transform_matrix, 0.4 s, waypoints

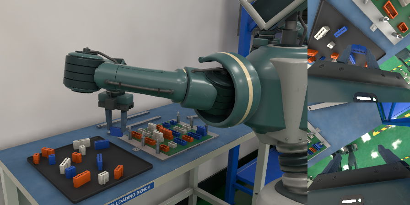R 362 -357 272, -1 0 -100, -12 -99 0, 110. L 428 316 108, 1 0 -100, -80 -59 -1, 43. Base. Camera -439 720 483, 81 -52 -29, -54 -84 1
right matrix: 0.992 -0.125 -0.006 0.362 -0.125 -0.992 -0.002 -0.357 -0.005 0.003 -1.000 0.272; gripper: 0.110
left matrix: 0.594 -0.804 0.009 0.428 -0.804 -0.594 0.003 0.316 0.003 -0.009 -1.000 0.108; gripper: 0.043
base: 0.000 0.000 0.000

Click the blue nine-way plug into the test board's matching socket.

right matrix: 0.992 -0.125 -0.005 0.363 -0.125 -0.992 -0.002 -0.357 -0.005 0.003 -1.000 0.272
left matrix: 0.343 -0.939 0.004 0.397 -0.939 -0.343 -0.003 0.167 0.004 -0.003 -1.000 0.106; gripper: 0.033
